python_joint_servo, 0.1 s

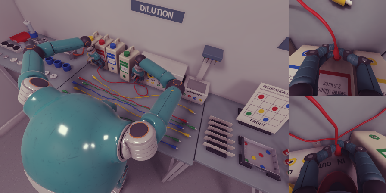R joints 92 30 -74 77 77 -70 -23, 568 28 50, 25 19 -95, -2 98 19, 3, tips 0 -12 144, 12 3 144, -12 13 146. L joints 70 73 -59 86 88 -70 -62, 563 354 50, 24 -13 -96, 2 99 -13, 4, tips 0 9 142, 12 -10 146, -12 -15 146. Torso joints 471. Base. Camera -150 -293 784, 61 20 -76, 41 -91 8
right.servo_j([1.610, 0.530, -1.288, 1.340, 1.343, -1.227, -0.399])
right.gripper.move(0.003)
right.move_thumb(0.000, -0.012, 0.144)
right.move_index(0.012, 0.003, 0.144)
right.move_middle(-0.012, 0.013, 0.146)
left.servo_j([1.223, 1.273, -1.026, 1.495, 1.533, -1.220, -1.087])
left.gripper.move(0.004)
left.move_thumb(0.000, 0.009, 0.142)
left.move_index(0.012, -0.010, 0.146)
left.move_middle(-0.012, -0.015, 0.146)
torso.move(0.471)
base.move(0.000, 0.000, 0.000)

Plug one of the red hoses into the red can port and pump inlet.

right.servo_j([1.608, 0.527, -1.288, 1.335, 1.348, -1.227, -0.404])
right.gripper.move(0.000)
right.move_thumb(0.000, 0.028, 0.113)
right.move_index(0.012, -0.027, 0.124)
right.move_middle(-0.012, -0.023, 0.125)
left.servo_j([1.224, 1.264, -1.022, 1.476, 1.523, -1.202, -1.090])
left.gripper.move(0.000)
left.move_thumb(0.000, -0.029, 0.113)
left.move_index(0.012, 0.024, 0.124)
left.move_middle(-0.012, 0.022, 0.125)
base.move(0.000, 0.000, -0.001)
